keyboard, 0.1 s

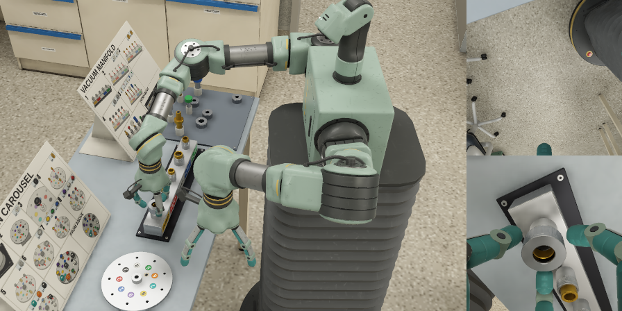R -210 1245 1135, 0 100 0, -39 0 92, 47, tips 0 -31 146, 28 16 146, -27 16 146. L -23 1028 818, 0 100 0, 0 0 100, 142, tips 0 82 147, 71 -41 147, -71 -41 147. Base. Camera 2190, 1 68 73, 100 -1 0

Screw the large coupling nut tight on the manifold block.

R> d1 f1 q11
